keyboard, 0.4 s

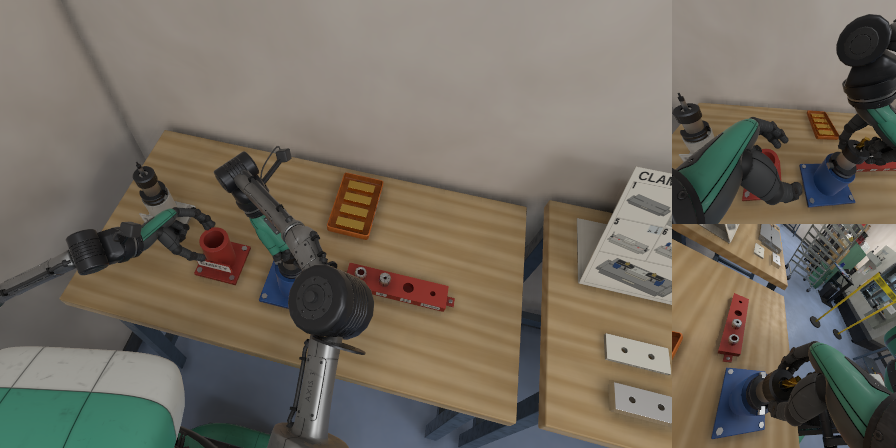R -89 852 459, -2 100 1, 75 2 -66, 43, tips 15 16 124, 24 75 125, 6 74 125, -11 43 56, -22 42 51. L -267 823 467, 71 70 -4, -5 0 -100, 62, tips 15 -9 124, 24 -85 125, 6 -85 125, -10 -40 66, -21 -40 60. Base. Camera 1046, 1 85 53, 100 -1 0

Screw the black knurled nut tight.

R> a1 f1 w1 q17 z3 thumb -2 -18 3 index 0 10 1 middle 0 8 2
